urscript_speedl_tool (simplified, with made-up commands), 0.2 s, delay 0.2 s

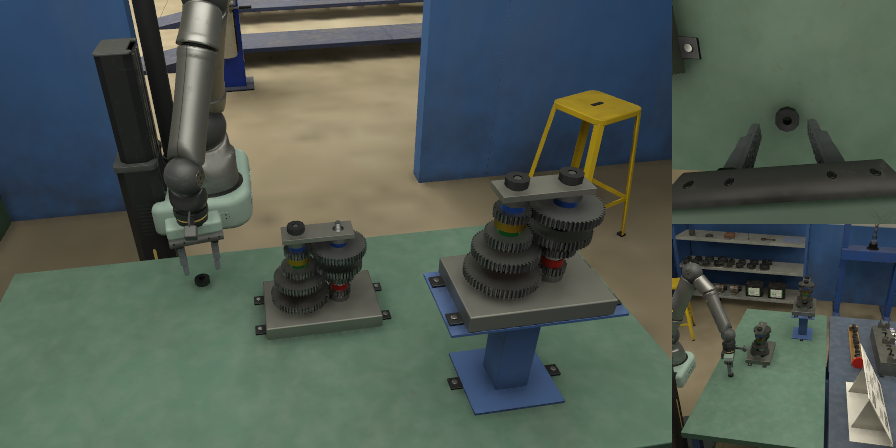R -309 748 983, 0 100 1, -96 0 -29, 55. Base. Camera 797, -1 55 84, 100 2 0

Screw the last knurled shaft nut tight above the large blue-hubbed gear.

speedl(in_tool([0.001, -0.001, 0.031, 0.00, 0.00, 0.00]), a=5)
rq_move(128)
set_base([0.000, 0.000, 0.00])
